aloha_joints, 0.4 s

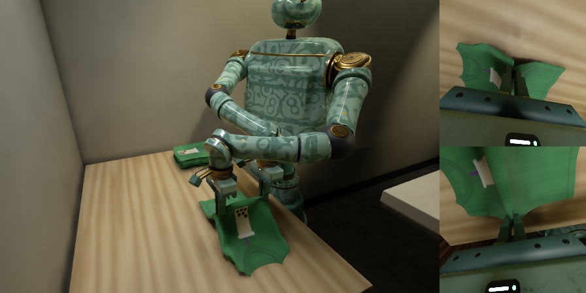R joints 75 -19 -101 65 -133 94 76, 362 167 102, 1 0 -100, -30 -95 -1, 7. L joints 64 22 -72 77 96 -107 -112, 513 121 101, 0 -1 -100, -29 -96 0, 7. Torso joints 394. Base. Camera 898 546 560, -61 -68 -40, -74 67 0
[1.118, 0.378, -1.260, 1.346, 1.669, -1.872, -1.948, 0.07, 1.315, -0.332, -1.761, 1.128, -2.327, 1.633, 1.330, 0.06, 0.394, 0.000, 0.000, 0.000]

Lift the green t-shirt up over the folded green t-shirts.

[1.140, 0.388, -1.259, 1.370, 1.704, -1.903, -1.922, 0.05, 1.344, -0.329, -1.748, 1.151, -2.316, 1.655, 1.333, 0.05, 0.394, 0.000, 0.000, 0.000]
